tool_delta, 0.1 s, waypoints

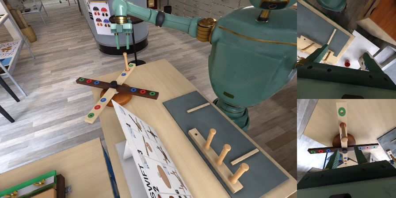R -167 388 855, -4 94 -35, 99 -1 -15, 46. L 458 347 242, 0 100 0, 69 0 -72, 110. Base. Camera 625, -4 69 73, 100 5 0

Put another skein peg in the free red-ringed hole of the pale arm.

R499500501501501500500 L500500500 B501503522
